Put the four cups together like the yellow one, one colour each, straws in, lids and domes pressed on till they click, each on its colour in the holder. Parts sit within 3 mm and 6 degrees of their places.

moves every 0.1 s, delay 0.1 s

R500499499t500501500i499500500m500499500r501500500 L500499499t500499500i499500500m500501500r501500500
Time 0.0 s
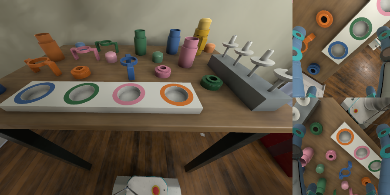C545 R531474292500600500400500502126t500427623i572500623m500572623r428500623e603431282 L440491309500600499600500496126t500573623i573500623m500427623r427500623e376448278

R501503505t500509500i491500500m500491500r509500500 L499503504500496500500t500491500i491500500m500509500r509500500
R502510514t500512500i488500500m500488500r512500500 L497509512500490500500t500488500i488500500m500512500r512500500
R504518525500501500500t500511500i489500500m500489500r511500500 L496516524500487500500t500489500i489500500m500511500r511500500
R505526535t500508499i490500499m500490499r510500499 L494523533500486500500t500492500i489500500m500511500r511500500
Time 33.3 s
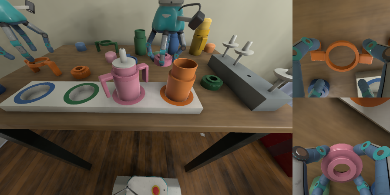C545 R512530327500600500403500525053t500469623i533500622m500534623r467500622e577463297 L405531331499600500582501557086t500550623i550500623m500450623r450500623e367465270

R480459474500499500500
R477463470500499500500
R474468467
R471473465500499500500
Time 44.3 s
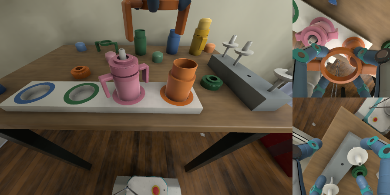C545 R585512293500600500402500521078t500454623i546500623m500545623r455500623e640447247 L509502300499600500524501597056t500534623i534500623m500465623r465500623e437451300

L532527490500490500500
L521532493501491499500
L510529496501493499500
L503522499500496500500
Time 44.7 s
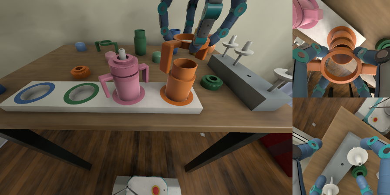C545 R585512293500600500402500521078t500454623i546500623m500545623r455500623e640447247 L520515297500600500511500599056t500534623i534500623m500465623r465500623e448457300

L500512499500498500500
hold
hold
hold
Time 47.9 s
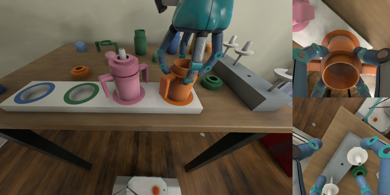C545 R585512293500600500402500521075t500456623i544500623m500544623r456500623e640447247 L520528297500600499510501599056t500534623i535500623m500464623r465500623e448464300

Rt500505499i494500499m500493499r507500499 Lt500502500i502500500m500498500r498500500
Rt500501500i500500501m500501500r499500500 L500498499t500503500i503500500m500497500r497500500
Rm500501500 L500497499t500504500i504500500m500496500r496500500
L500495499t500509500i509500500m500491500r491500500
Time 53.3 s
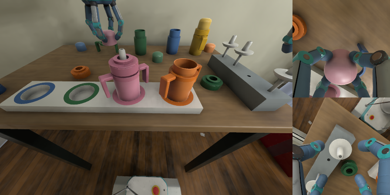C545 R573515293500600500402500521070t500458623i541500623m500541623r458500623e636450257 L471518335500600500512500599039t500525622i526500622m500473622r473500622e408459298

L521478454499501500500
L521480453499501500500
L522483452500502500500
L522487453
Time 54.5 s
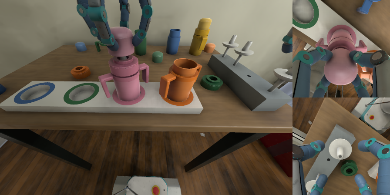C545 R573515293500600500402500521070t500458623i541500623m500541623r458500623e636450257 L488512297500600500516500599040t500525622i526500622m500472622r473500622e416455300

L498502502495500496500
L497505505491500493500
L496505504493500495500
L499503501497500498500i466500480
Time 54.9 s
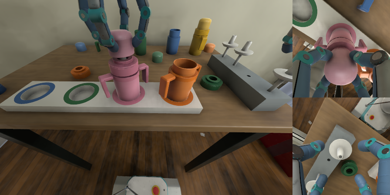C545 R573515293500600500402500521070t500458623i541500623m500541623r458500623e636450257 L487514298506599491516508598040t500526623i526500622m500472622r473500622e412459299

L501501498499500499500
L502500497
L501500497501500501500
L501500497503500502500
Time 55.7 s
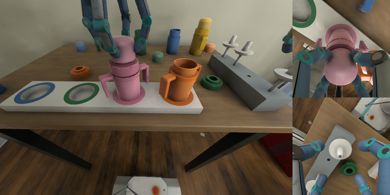C545 R573515293500600500402500521070t500458623i541500623m500541623r458500623e636450257 L488515297500600499516501599040t500526623i527500622m500472622r473500622e415457300

hold
hold
L500503500
L499507500500500501500
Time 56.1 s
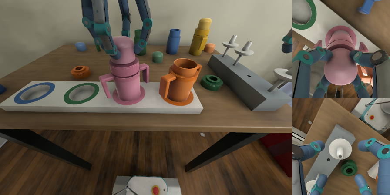C545 R573515293500600500402500521070t500458623i541500623m500541623r458500623e636450257 L488516297500600500516500599040t500526623i527500622m500472622r473500622e415457300

L499508500
L499510500
L499511499
L499510499
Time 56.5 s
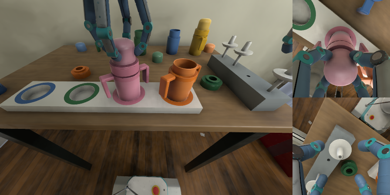C545 R573515293500600500402500521070t500458623i541500623m500541623r458500623e636450257 L488517298500600500516500599040t500525623i527500622m500472622r473500622e416458300

L499505500
L499500500
L499496500500500500500
L499493499
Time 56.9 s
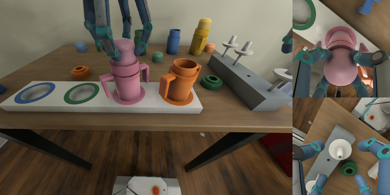C545 R573515293500600500402500521070t500458623i541500623m500541623r458500623e636450257 L488516298500600500516501599040t500526623i527500622m500472622r473500622e416457300

hold
hold
hold
R500502500t500504500i496500500m500496500r504500500 L500500500t500480490i473500486m500529486r529500485
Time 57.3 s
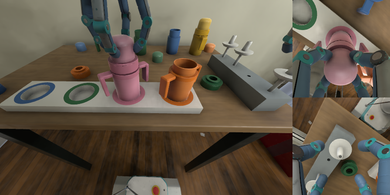C545 R573515293500600500402500521070t500458623i541500623m500541623r458500623e636450257 L488515297500600500516500599040t500526623i527500622m500472622r473500622e416457300

R501506500t500512500i488500500m500488500r512500500 L500502499t500493498i490500497m500511497r511500497
R501509500t500512500 L500502499t500501500i501500500m500499500r499500500
R501511500t500512500i488500500m500488500r512500500 Lt500502500i502500500m500498500r498500500
R500512499t500512500i488500500m500489500r512500500 L500498499t500503500i503500500m500497500r497500500
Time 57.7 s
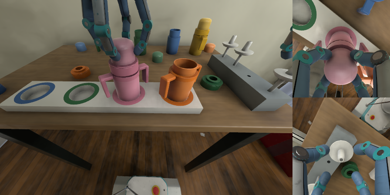C545 R574519293500600500402500521047t500470623i531500623m500531623r469500623e636452257 L488516297500600500516500599045t500528623i529500623m500469623r470500623e416457300

R500512499t500512500i489500500m500489500r512500500 L500495499t500504500i503500500m500497500r497500500
R500508499t500512500i488500500m500489500r512500500 L500488499t500513500i512500500m500488500r488500500
R500504499t500512500i488500500m500488500r512500500 L500482499t500520500i519500500m500481500r481500500
R500502499t500505500i488500500m500488500r512500500 L500478499m500484500
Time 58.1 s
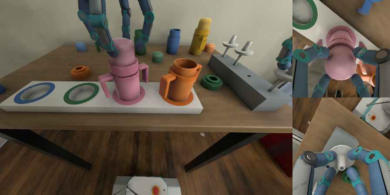C545 R574523293500600500402500521021t500485623i518500623m500519623r482500623e636454258 L488512297500600500516500599066t500540623i538500623m500460623r461500623e416455300

Rt500505500i495500500m500495500r505500500 L500478499i512500500
Rt500503500i495500500m500495500r505500500 L499486500t500504500
Rt500505498i494500497m500495497r506500497 L500494499
Rt500509494i487500492m500487492r513500492 L500498499
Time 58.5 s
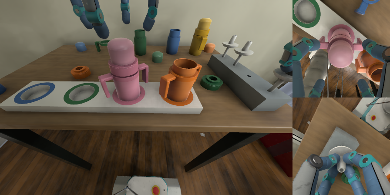C545 R574523293500600500402500521010t500489624i512500624m500513624r488500624e636454258 L488506297500600500516500599086t500550623i550500623m500450623r450500623e415451299

Rt500512492i483500489m500483489r517500489
Rt500511494i486500491m500485491r514500491
Rt500512493i484500490m500484490r516500490
Rm500483490 L500500499
Rr517500490
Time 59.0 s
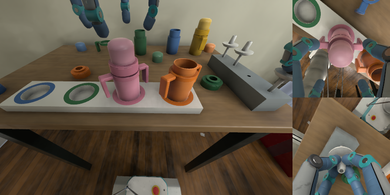C545 R574523293500600500402500521008t500490622i510500622m500511622r489500622e636454258 L488506297500600500516500599086t500550623i550500623m500450623r450500623e415452299

hold
hold
R500491499 L494494503500501500500
R500482499 L487490508500502500500
R499472499 L475492515500504500500
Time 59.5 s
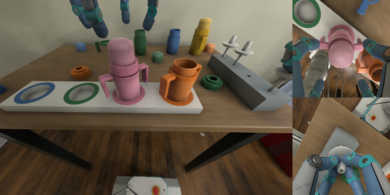C545 R574521293499600500402499521008t500490622i510500622m500511622r489500622e636452257 L486505299500600500517500599086t500550623i550500623m500450623r450500623e412451299

R497466499e497483498 L466498521500506500500
R487466500 L461504525500507500500
R475470501 L459509526500506500500
R464474502 L459513526500506500500
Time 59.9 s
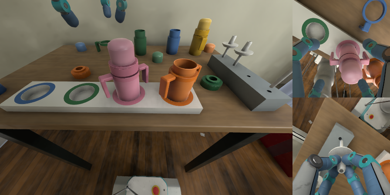C545 R570508294500600500402500521008t500490622i510500622m500511622r489500622e633447260 L471506308500600499526501597086t500550623i550500623m500450623r450500623e398453294

R457476503500499500500 L460516525501507500500
R452478503 L461520524501507500500
R450481503500499500500e460489536 L463523523500506500500
R450485503e457490533 L466527521500506501500
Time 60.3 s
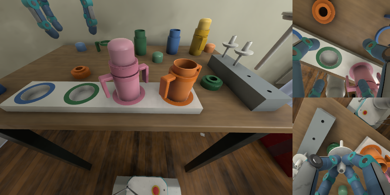C545 R550498295500600500402500520008t500490622i510500622m500511622r489500622e618443276 L454514320500600500535500594086t500550623i550500623m500450623r450500623e387459288

R450488503e455491529 L469531519500507501500
R450494503 L474535516501507500500
R452501503500499500500 L481536512501507500500
R464512502 L489531506500507500500
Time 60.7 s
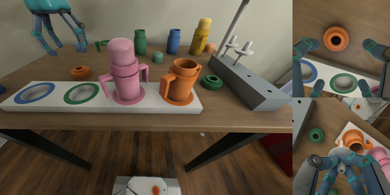C545 R528494297500600500402500519008t500490622i510500622m500511622r489500622e598440288 L441529328500600500544500590086t500550623i550500623m500450623r450500623e383466286

R478522501 L496522502500506500500e502508501
R490533500 L500510500
R497540499 L501501499501501500500
R500535499 L500499499
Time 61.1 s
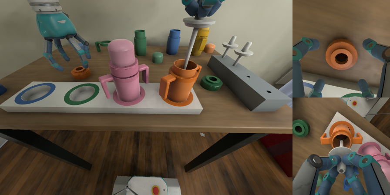C545 R519507297500600500402500519008t500490622i510500622m500511622r489500622e591448292 L439538329500600500550500586086t500550623i550500623m500450623r450500623e383469286

R501524499
R501511499
R500502499
hold
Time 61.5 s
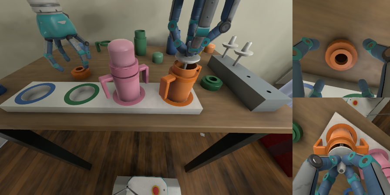C545 R519516297500600500402500518008t500490622i510500622m500511622r489500622e591452293 L439538329500600500551500586086t500550623i550500623m500450623r450500623e383468286

hold
R501502499
R501504499
R501505499
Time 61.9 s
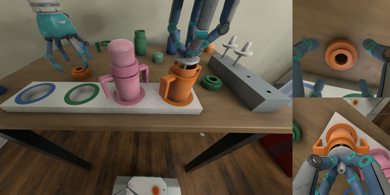C545 R520518297500600500402500518008t500490622i510500622m500511622r489500622e592453293 L439538329500600500551500586086t500550623i550500623m500450623r450500623e383468286

R500504500
R500504500
R500505499
hold
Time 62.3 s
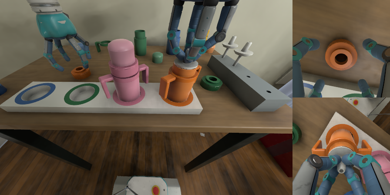C545 R520520297500600500402500518008t500490622i510500622m500511622r489500622e592455293 L439538329500600500551500586086t500550623i550500623m500450623r450500623e383468286

R500501499
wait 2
R500500499t500509495i488501493m500487493r513501493 L500502499t500495500i495500500m500504500r504500500
Rt500503498i496500498m500495498r504500498 L500506499t500494500m500505500r505500500
Rt500499500i501500500m500501500r499500500 L500510499i495500500m500505500r505500500
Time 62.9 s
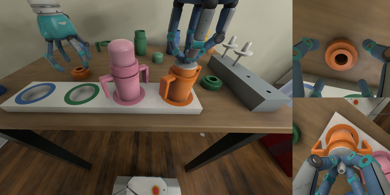C545 R520520297500600500402500518008t500490622i511500622m500511622r489500622e592455293 L439539329500600500551500586081t500547623i547500623m500453623r452500623e383469286

Rt500498500i502500500m500502500r498500500 L500512499t500496500i495500500m500505500r505500500
R500499499t500497500i503500500m500503500r497500500 L500512499t500496500i495500500m500505500r505500500
R500497499t500496500i504500500m500504500r496500500 L500511500t500495500i495500500m500505500r505500500
R500490499t500487500i513500500m500513500r487500500 L500508500t500495500i495500500m500505500r505500500
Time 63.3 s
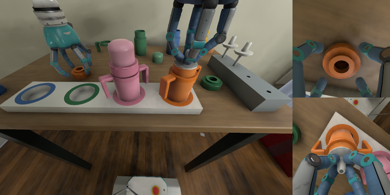C545 R520520297500600500402500518014t500487622i514500622m500514622r486500622e592455293 L439545329500600500551500586070t500541623i542500623m500458623r458500623e384472286

R500484499t500487501i513500501m500512501 L500505499t500495500i495500500m500505500r505500500
R500481498r490500501 Lt500495500i495500500m500505500r505500500
R500481498 Lt500495500i495500500m500505500r505500500
R500487499 Lt500495500i495500500m500505500r505500500
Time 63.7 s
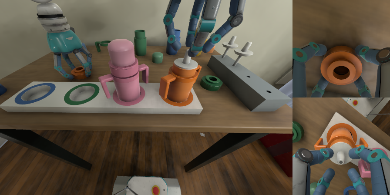C545 R520513297500600500402500518038t500474623i526500623m500525623r475500623e592451293 L439547329500600500551500586059t500536623i537500623m500463623r463500623e384473286

Lt500495500i495500500m500505500r505500500
Rm500501500r499500500 Lt500500499i498500500m500499500r501500500
Lt500489497i486500496m500515496r515500496
R501498500 L500497499t500479491i471500488m500530488r529500488
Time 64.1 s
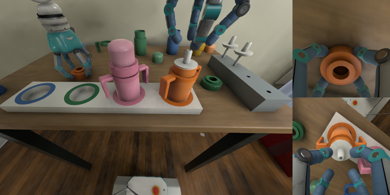C545 R520512297500600500402500518039t500474623i526500623m500526623r474500623e592450292 L439547329500600500551500586056t500534623i534500623m500464623r465500623e384473286

R506495505 L500491499t500471487i462500480m500540480r539500480
R513493512 L501481499i463500481
R523494521e519496492 L506468498t500474488r537500481
R531495528 L512457495i464500482
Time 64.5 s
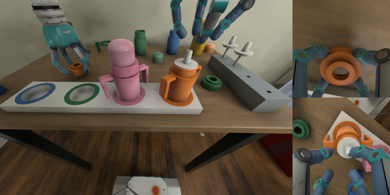C545 R525510303500600500402500518040t500474623i526500623m500527623r474500623e597449290 L440539329500600500551500586053t500532622i533500622m500465623r466500622e383469286

R536497532 L520453491500499500500
R537499533 L528454488500498500500
R537499534 L536460485499497500500
R537500534500500500500 L540465483499497500500
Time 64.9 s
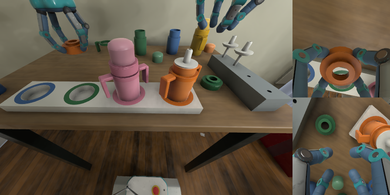C545 R542509318500600500402500518040t500474623i526500623m500527623r473500623e607450286 L452520324500600500548500588053t500532622i533500622m500465623r466500622e388461289

R537501534 L543470482500497500500
R537501534e506503497 L546474481500497500500e532485515
R535501533e505502497 L548478480500498500500
R533501531 L549482479500498500500
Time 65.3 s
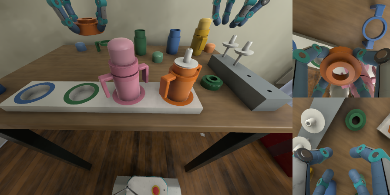C545 R558510333500600499402500518040t500474623i526500623m500527623r473500623e611452284 L472508316499600500545500589053t500532622i533500622m500465623r466500622e402454296

R526501524 L550485479500497499500
R518500516 L550488479500497499500
R509499507 L551492479500497500500
L551496479500497500500
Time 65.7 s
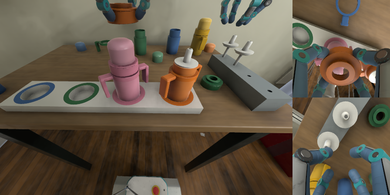C545 R566511341501600499402501518040t500474623i526500623m500527623r473500623e611453284 L494503307499600500541500591053t500532622i533500622m500465623r466500622e422451300

R500498499 L550502479
R499498499500500501500 L549508479500498499500
L542517482500497499500
L532523487500497500500
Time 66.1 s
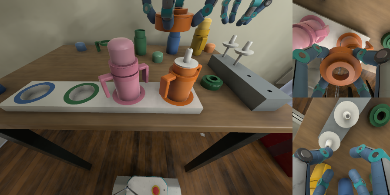C545 R566511341500600499402500518040t500474623i526500623m500527623r473500623e611453284 L515508299500600500537500593053t500532622i533500622m500465623r466500622e442453300

L518525492500498500500
L507522497
L501512499500499499500t500474489i464499482r537499482
L499503499i464499482r537499482
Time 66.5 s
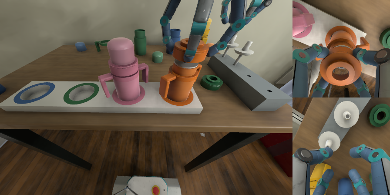C545 R566511341500600499402500518040t500474623i526500623m500527623r473500623e611453284 L520517297500600499535501594053t500532622i533500622m500465623r466500622e448458299

Li464499482r537499482
Li464499482r537499481
L500499500i464498482r537498481
L499502502495500498500i464498482r537498481
L499504504491500496500i464498482r537498481
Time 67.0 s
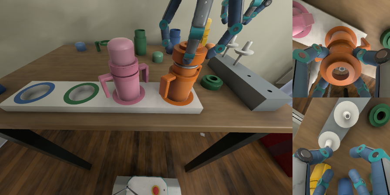C545 R566511341500600499402500518040t500474623i526500623m500527623r473500623e611453284 L520517297500600499535501594053t500532622i533500622m500465623r466500622e447459300

L499504503493500497500i464498482r537498481
L500504500497500499500i464498482r537498481
L501502498i464498482r537498481
L501500497i464498482r537498481
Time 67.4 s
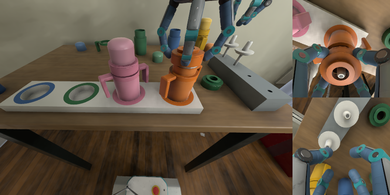C545 R566511341500600499402500518040t500474623i526500623m500527623r473500623e611453284 L520520298504599490535508593053t500532622i533500622m500465623r466500622e445462300

L500499497501500500500i464498482r537498481
L500500497502500501500i464498482r537498481
L501500497506500502500i464498482r537498481
L501501497509500504500i464498482r537498481
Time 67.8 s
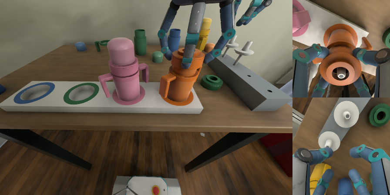C545 R566511341500600499402500518040t500474623i526500623m500527623r473500623e611453284 L520520297503600492534506594053t500532622i533500622m500465623r466500622e446461300

L500500498506500503500i464498482r537498481
L500499499t500475489i464498481r537498481
Li464498481m499539480r537498481
Li464498482m499538480r537498481
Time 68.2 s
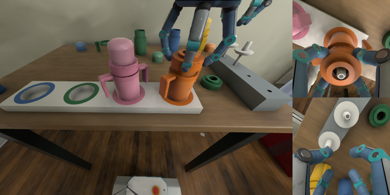C545 R566511341500600499402500518040t500474623i526500623m500527623r473500623e611453284 L520521297500600499534501594053t500532622i533500622m500465623r466500622e448460300

Li464498482m499538480r537498481
Li464498481m499538480r537498481
L500501500i464497481m499538480r537497481
L499504500i464497481m499538480r537497481
L499507500i464497481m499538480r537497481
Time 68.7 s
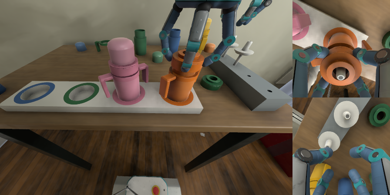C545 R566511341500600499402500518040t500474623i526500623m500527623r473500623e611453284 L520522297500600499535501594053t500532622i533500622m500466622r466500622e448460300

L500508500i464497482m499538481r537497481
L500508499i464497482m499538481r537497481
L500510499i464497482m499538481r537497481
L500511499i464497482m499538481r537497482
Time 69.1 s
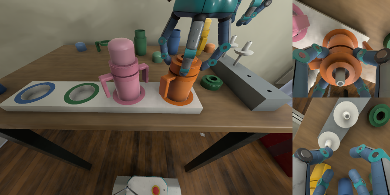C545 R566511341500600500402500518040t500474623i526500623m500527623r473500623e611454284 L520524298500600500535500594053t500532622i533500622m500465622r467500622e448462300

hold
L500507499
L500503499
L500498499
L500495499t500474488m500537482
L500494499
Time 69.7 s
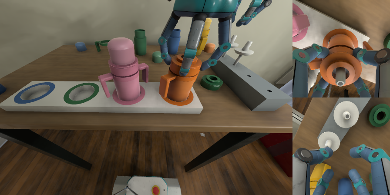C545 R566511341500600499402500518040t500474623i526500623m500527623r473500623e611453284 L520523297500600499535501594053t500532622i533500622m500466622r466500622e448461300

L500494499
hold
hold
hold
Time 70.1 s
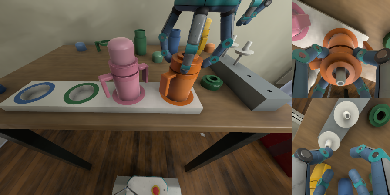C545 R566511341500600499402500518040t500474623i526500623m500527623r473500623e611453284 L520522297500600499535501594053t500532622i533500622m500466622r466500622e448461300

R506497491 L500501499t500486496i480500494m500521494r521500494
R514494481 L500503499t500501500i499500500m500501500r501500500
R522491470 L500502499t500502500i501500500m500499500r499500500
R527490463 L500500499t500502500i502500500m500498500r498500500
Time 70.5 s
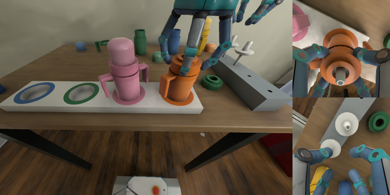C545 R572509334500600500402500518040t500474623i526500623m500527623r473500623e619452278 L520523297500600499535501594057t500534623i535500623m500464623r464500623e448461300

R529489460e532487465 L500498499t500503500i503500500m500497500r497500500
R527489461 L500496499t500508500i508500500m500493500r493500500
R521491469 L499488500t500510500i510500500m500490500r490500500
R515494478500500499500 L498479502m500493500r492500500
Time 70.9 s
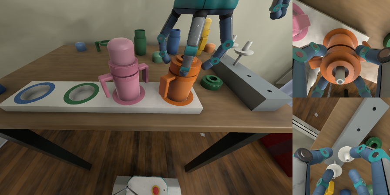C545 R583505319499600500402499518040t500474623i526500623m500527623r473500623e631447263 L520521297500600499535501594069t500541623i541500623m500458623r459500623e448460300

R508496489 L491473511
L484471521
L477474529
L474479535
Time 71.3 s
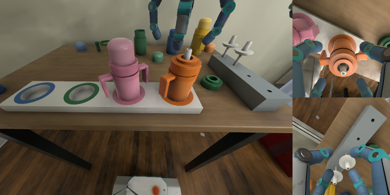C545 R586505316500600500402500518040t500474623i526500623m500527623r473500623e633447260 L513510306500600499534501594077t500545623i545500623m500454623r454500623e441454300

L473484536
L473488535
L479492528
L486495518501500500500
